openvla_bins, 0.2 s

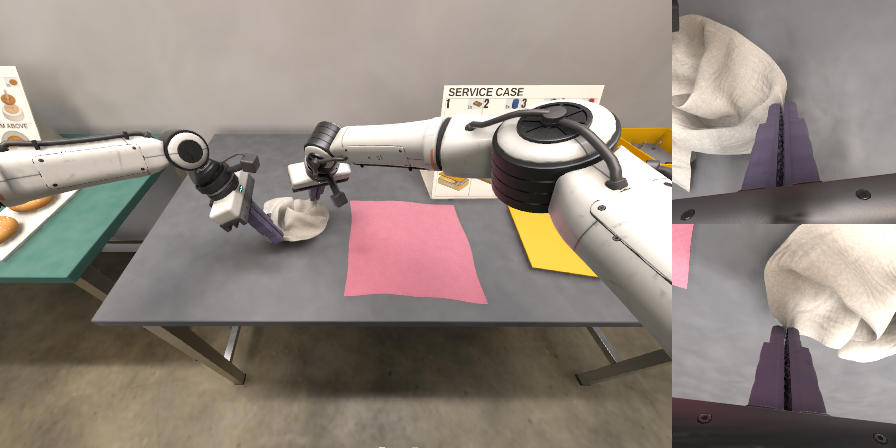R -60 -79 680, -16 23 96, -95 24 -22, 2. L -140 28 584, 42 58 70, 11 74 -67, 2. Base. Head 0 48. Camera 502, 0 -67 -74

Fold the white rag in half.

128 127 127 128 128 128 0 128 127 127 128 128 128 0 128 128 128 128 128
